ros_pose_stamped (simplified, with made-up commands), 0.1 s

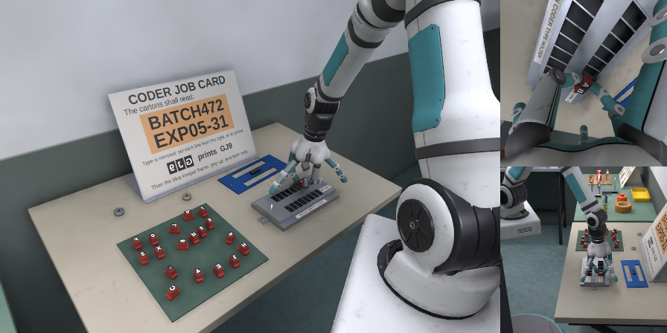R 352 -382 36, 6 -3 -100, 71 -71 7, 85, tips 0 -16 146, 112 -36 129, 11 14 148, -69 95 129, -112 -36 129. Camera 174 427 604, 33 -77 -55, -90 -43 6
pose: {position: {x: 0.3521, y: -0.3824, z: 0.0363}, orientation: {x: 0.923, y: 0.383, z: 0.021, w: 0.027}}
gripper: {position: 0.0847}
thumb: {thumb_x: 0.0000, thumb_y: -0.0163, thumb_z: 0.1465}
index: {index_x: 0.1117, index_y: -0.0362, index_z: 0.1295}
middle: {middle_x: 0.0106, middle_y: 0.0138, middle_z: 0.1483}
ring: {ring_x: -0.0687, ring_y: 0.0952, ring_z: 0.1295}
little: {little_x: -0.1117, little_y: -0.0362, little_z: 0.1295}

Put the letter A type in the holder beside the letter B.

gripper: {position: 0.0869}
thumb: {thumb_x: 0.0000, thumb_y: -0.0183, thumb_z: 0.1465}
index: {index_x: 0.1119, index_y: -0.0363, index_z: 0.1292}
middle: {middle_x: 0.0106, middle_y: 0.0158, middle_z: 0.1483}
ring: {ring_x: -0.0688, ring_y: 0.0954, ring_z: 0.1293}
little: {little_x: -0.1120, little_y: -0.0363, little_z: 0.1292}
